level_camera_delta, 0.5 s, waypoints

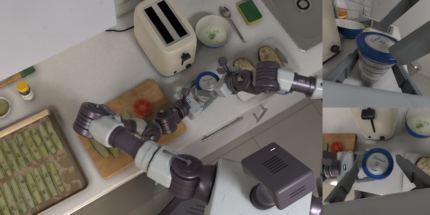R 223 1415 641, -43 82 37, 64 0 77, 104. L 219 1486 647, 70 23 68, 70 0 -72, 82. Camera 1551, 3 93 36, 100 -3 0

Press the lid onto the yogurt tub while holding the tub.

R536414472499500500500 L485470495500500501494
